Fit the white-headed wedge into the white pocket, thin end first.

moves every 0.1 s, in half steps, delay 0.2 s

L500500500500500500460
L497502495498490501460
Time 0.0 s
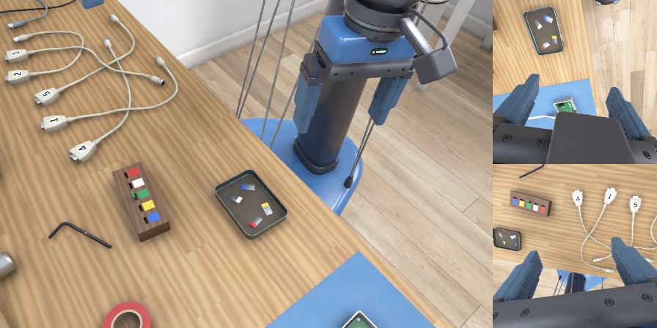C552 R443574377503599483419512558094e480537453 L534588335496600494597505523094e559553412

L493506486498472504460
L489510481497456507500
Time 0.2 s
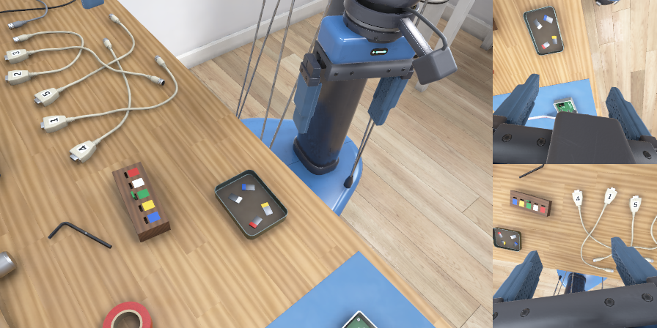C552 R443574377503599483419512558094e480537453 L533588335496600493596506526094e559553412

L487514477497446509460
L484518477499434513460
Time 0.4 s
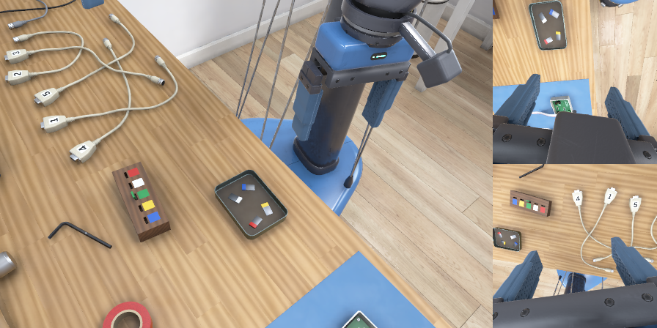C552 R443574377503599483419512558094e480537453 L532589333495599491591509542077e558553411

L484520477501424516460
L486522480503418518470
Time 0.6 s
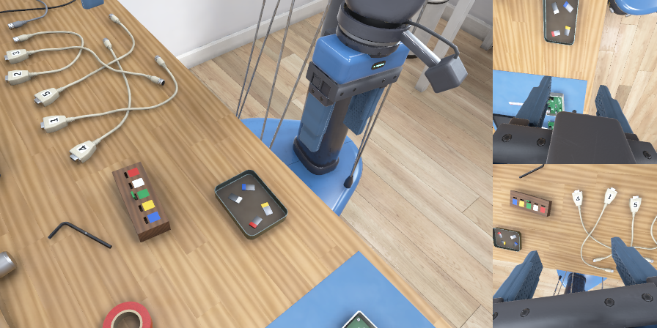C552 R443574376503599483419512558094e480537453 L530592330492599489577513563049e558553410

L487524485506416520500
L487526492510416522500
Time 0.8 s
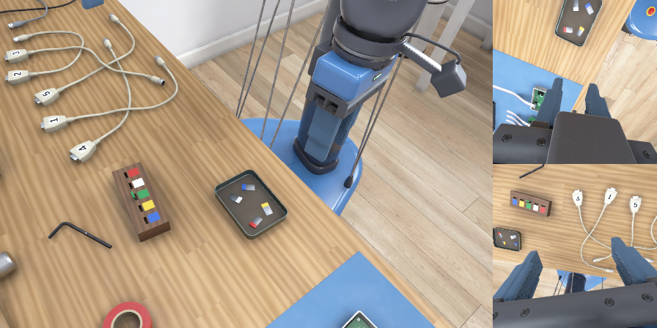C552 R443574376503599483419512558094e480537453 L529594328489599488552516584020e558553410

L489526495513416523500
L490528500518416522500
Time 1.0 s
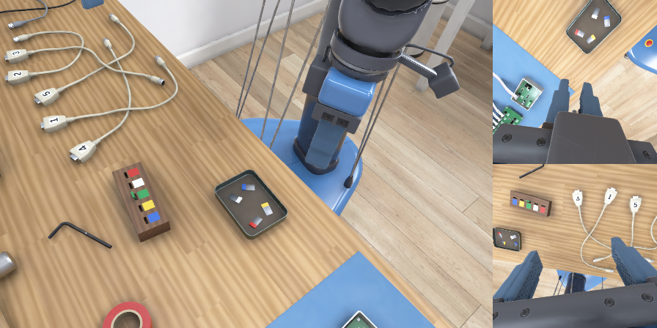C552 R443574377503599483419512558094e480537453 L527597327485598487521516596019e558553410

L491526504522418521500
L492526506525418522500
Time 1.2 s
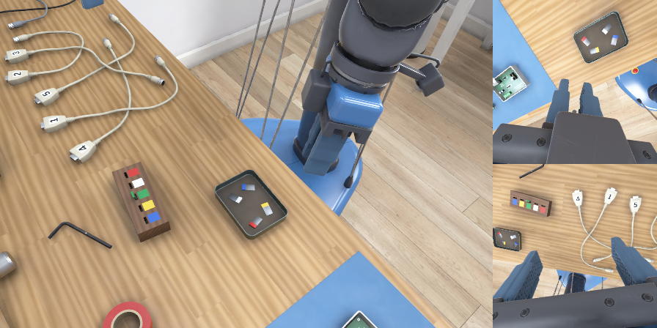C552 R443574377503599483419512558094e480537453 L526600327481597488488509599019e558553410

L490526507529420521500
L490526510534422520500
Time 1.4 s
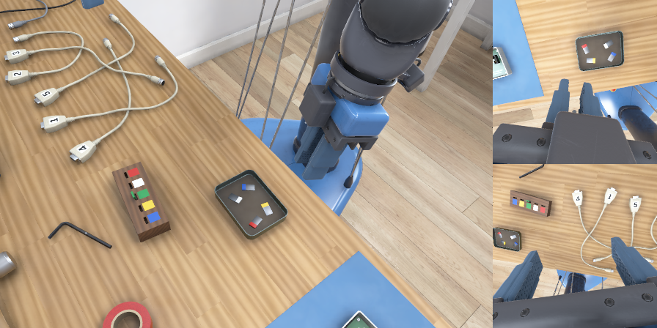C552 R443574377503599483419512558094e480537453 L525603327476597491457498590019e557553410

L490524510538422520500
L490524510541424518500
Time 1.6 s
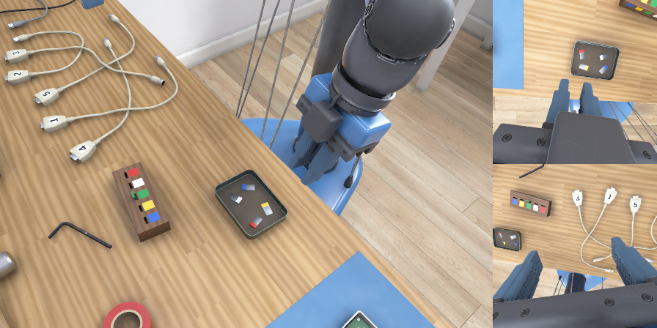C552 R443574377503599483419512558094e480537453 L524606328470595495433483572019e557553409

L488524508543426516500
L490524507546428514500
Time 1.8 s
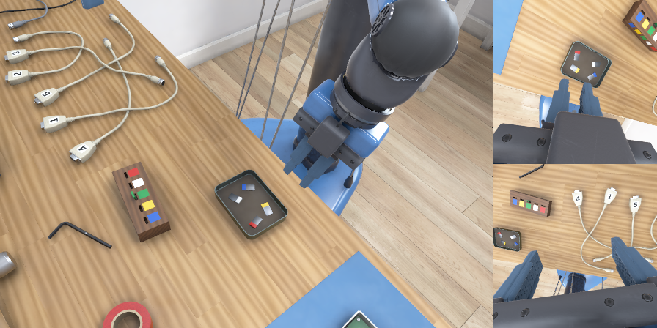C552 R443574377503599483419512558094e480537453 L523609329464593501417468546019e556553408

L490522507552430512500
L489522505557434512500
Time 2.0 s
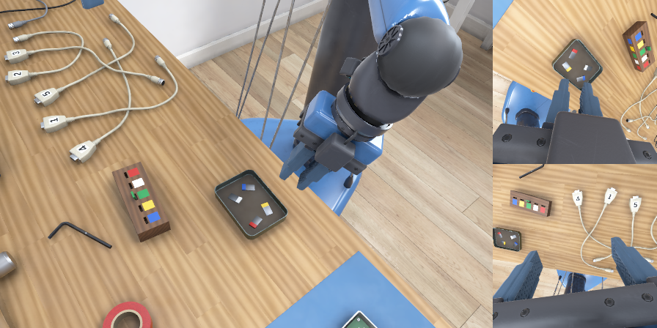C552 R443574377503599483419512558094e480537453 L521612330458590506411457514019e556554406

L487524502559436508500
L488524501562440506500
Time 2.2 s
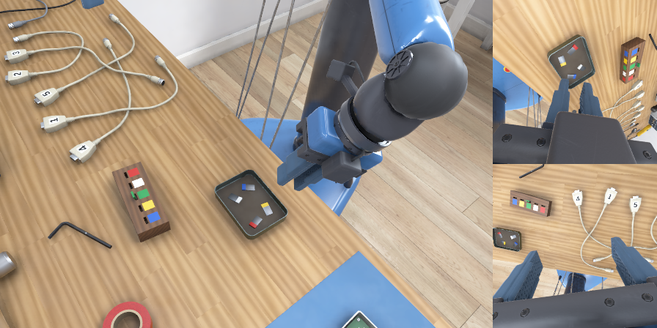C552 R443574377503599483419512558094e480537453 L520615330451586514413454481019e555554401

L489524498563444503500
L488522496562450501500
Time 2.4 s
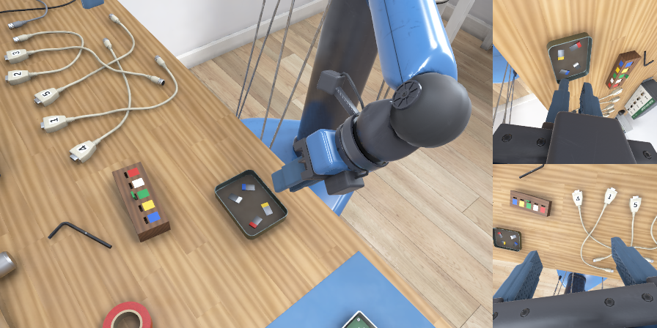C552 R443574377503599483419512558094e480537453 L519617331445581522423460451019e555554396

L489520495556458500500
L492518496546468500500
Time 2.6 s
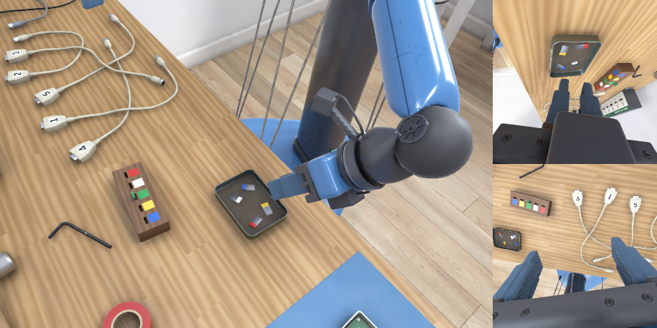C552 R443574376503599483419512558094e480537453 L517620330439574529435475429019e555553389

L492514496538476498500
L495508496525486497500
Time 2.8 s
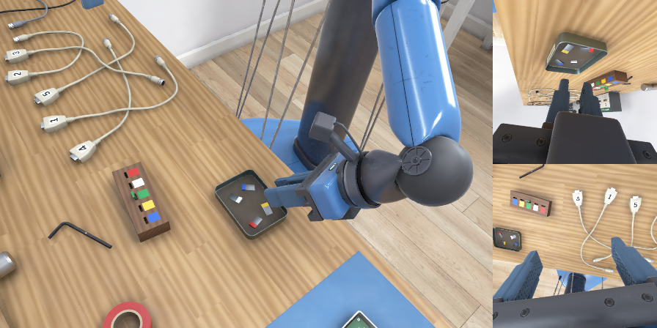C552 R443574376503599483419512558094e480537453 L516622330435568534445489417019e555552383

L499504498510494498500
hold
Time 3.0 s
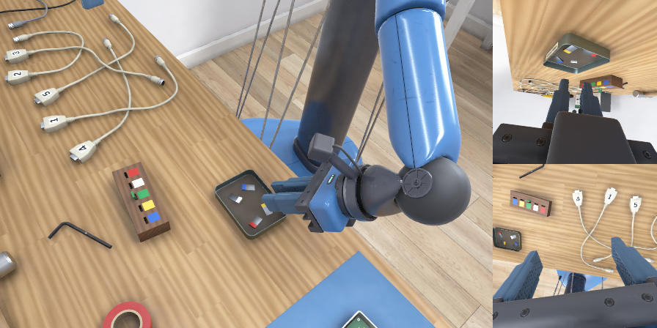C552 R443574376503599483419512558094e480537453 L516624329433564538450500413019e555551379

L501500502500500500500
hold
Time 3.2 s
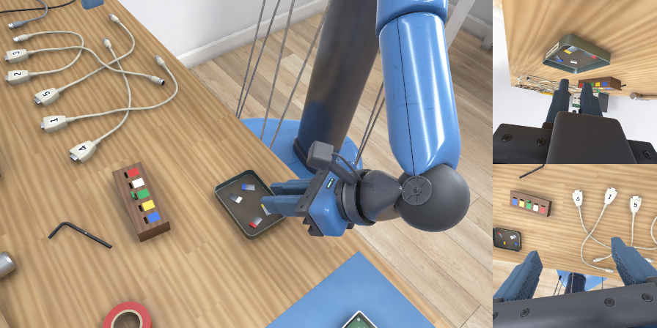C552 R443574376503599483419512558094e480537453 L516624329434564538451500413019e555551379

L500498500
hold
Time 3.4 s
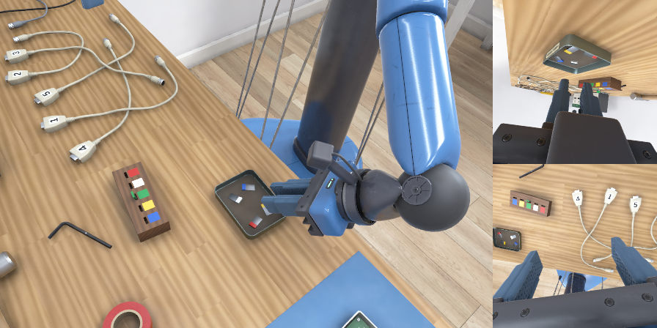C552 R443574377503599483419512558094e480537453 L516624329433564538451500413019e555551379

L484512511
L456532528
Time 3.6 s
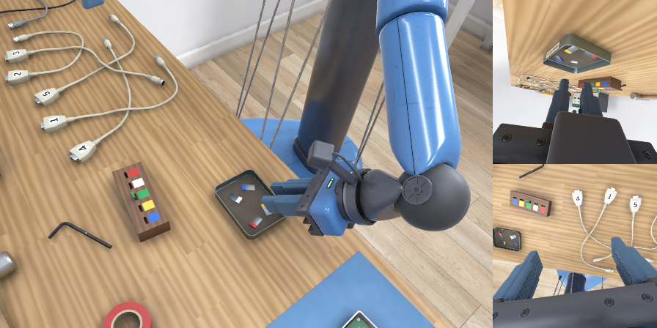C552 R443574377503599483419512558094e480537453 L516624329433564538451500413019e555551379

L445540536
L451538531
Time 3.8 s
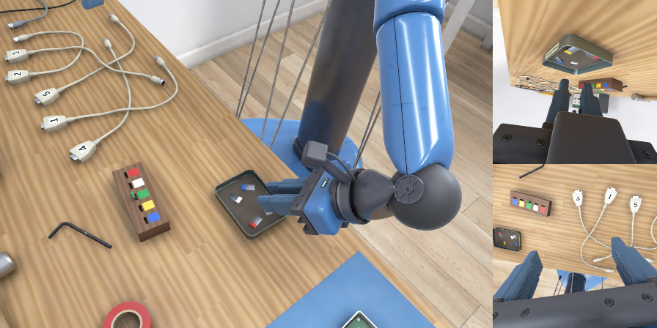C552 R443574376502599483419512558094e480537453 L509628333434564538450501413019e554551380

L464532522
L477524513498500501500
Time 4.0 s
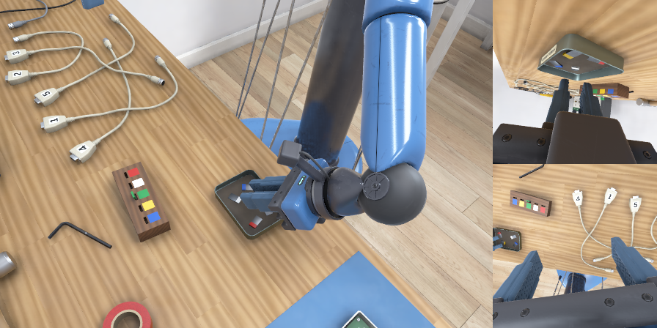C552 R443574377503599483419512558094e480537453 L505632336434564538450501413019e553551380

L490516507
L497512502
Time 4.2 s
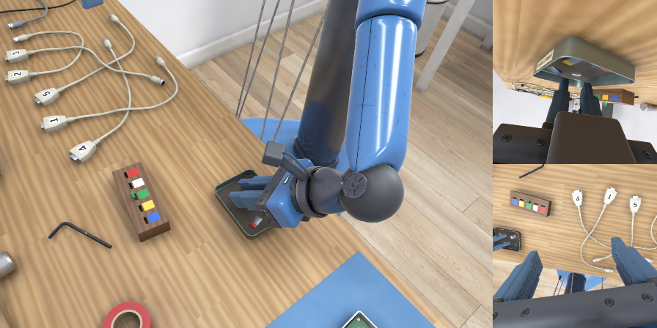C552 R442574377503599483419512558094e480537453 L502635338433564538450500413019e552551380

L500506500
hold
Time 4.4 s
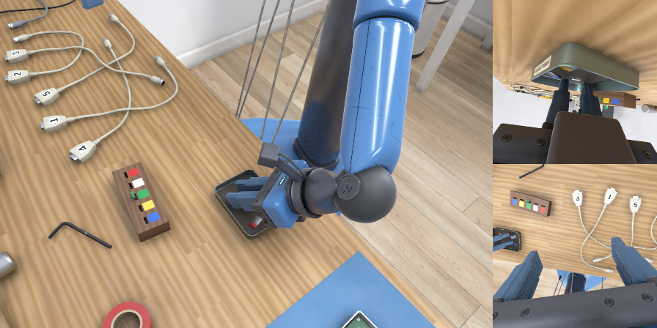C552 R443574376503599483419512558094e480537453 L502636338433564538450500413019e552551379

hold
L500500500500500500482
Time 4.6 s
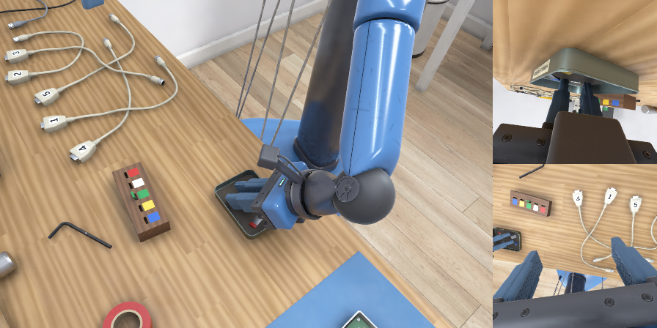C552 R443574376503599483419512558094e480537453 L502636338433564538450500413019e552551379

hold
hold
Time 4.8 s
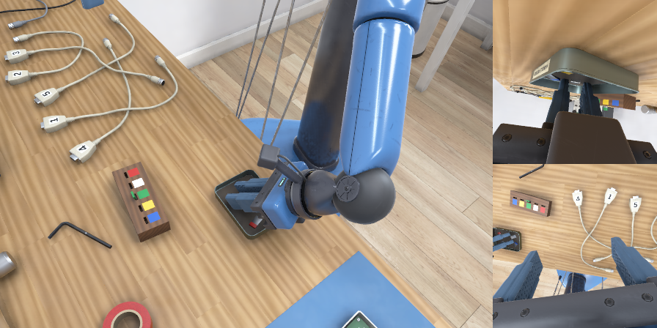C552 R443574377503599483419512558094e480537453 L502636338433564538450500413019e552551379

hold
hold
hold
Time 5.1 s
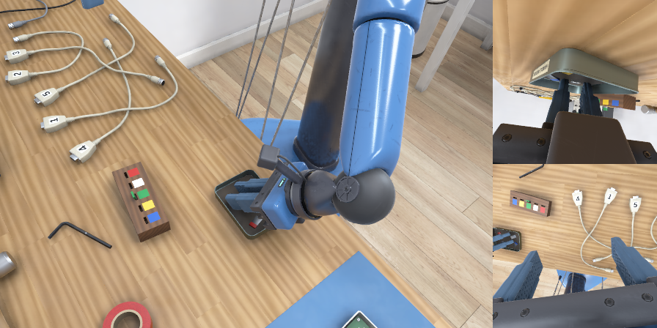C552 R443574377503599483419512558094e480537453 L502636338433564538450500413013e552551378

hold
hold
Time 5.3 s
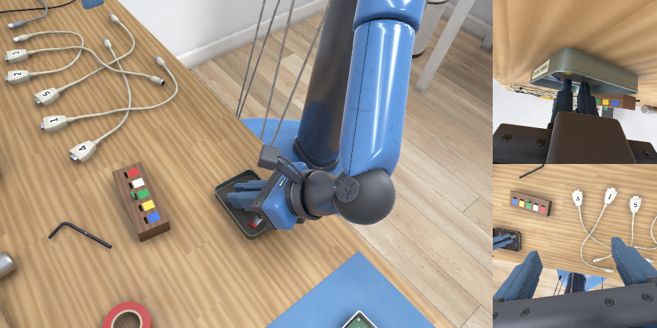C552 R443574377503599483419512558094e480537453 L502636338433564538450500413011e552551378

L500480500495500489500
L498462501487502482500
L492464506478508489500
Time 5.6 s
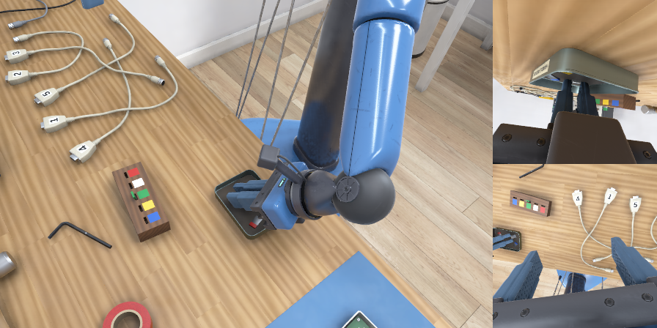C552 R443574376503599483419512558094e480537453 L502635337436567537450500413011e552551382

L483476507468516496500
L475480505457524498500
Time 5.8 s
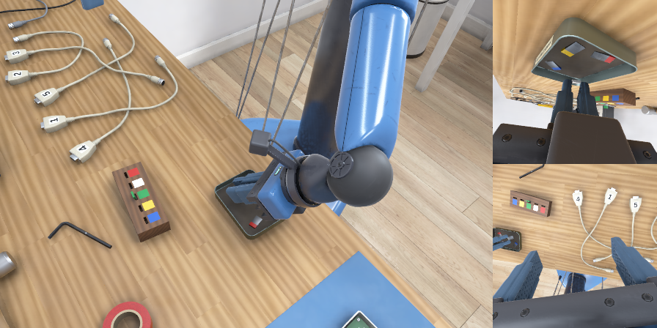C552 R443574376503599483419512558094e480537453 L501630338440573533448496415011e552553389

L469480504452532497500
L463480506445540494500
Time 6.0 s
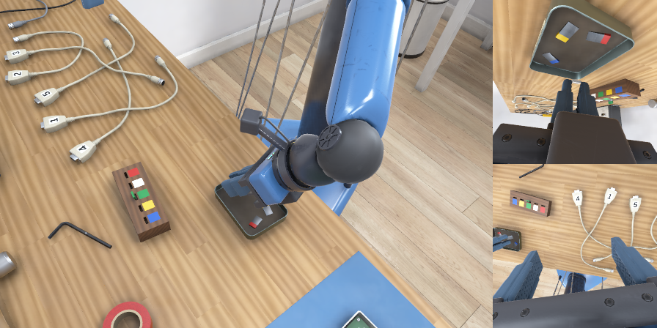C552 R443574377503599483419512558094e480537453 L498628339445580524438479425011e553553395

L456480506438546492500
L450482505436552488500
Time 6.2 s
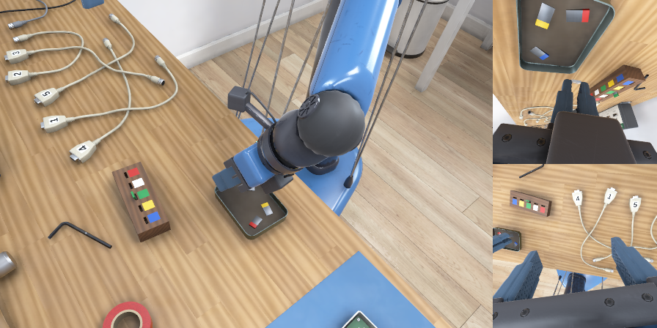C552 R443574376503599483419512558094e480537453 L495626339449585517429470437011e555554400

L447484505439558486500
L443488503441562482500
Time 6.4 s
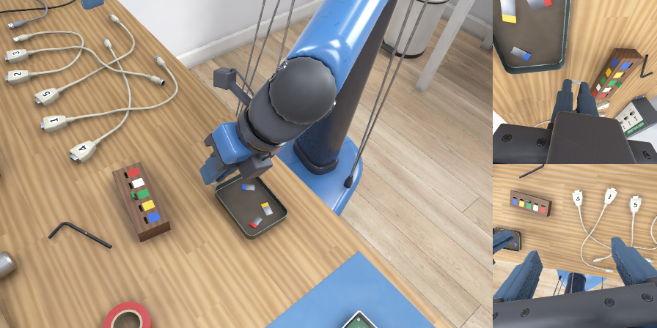C552 R443574376503599483419512558094e480537453 L489624340456590504417460462011e556554403

L442492501446564479500
L440494498450568476500
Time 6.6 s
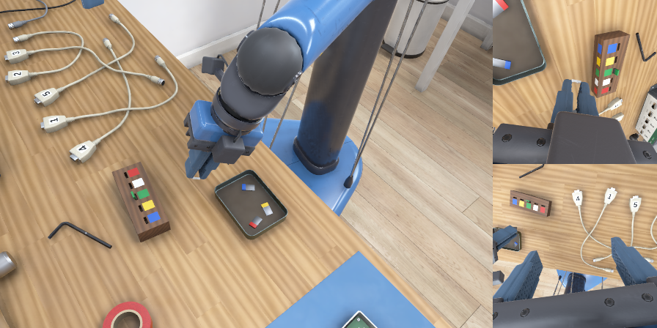C552 R443574377502599483419512558094e480537453 L483623340462592493408461492011e557554403

L442496497453570474500
L443498495458568471500
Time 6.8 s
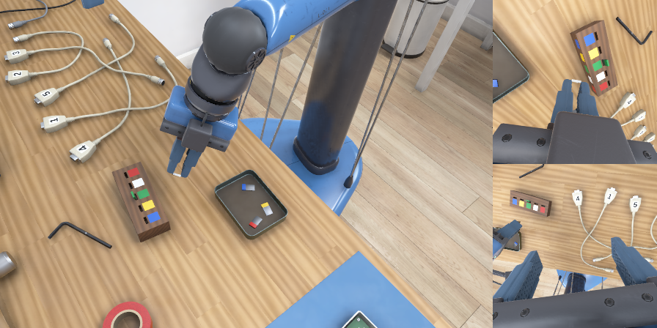C552 R443574377502599483419512558094e480537453 L476622340467593484407472524011e555554401

L446498496462568470500
L453498496472562473500
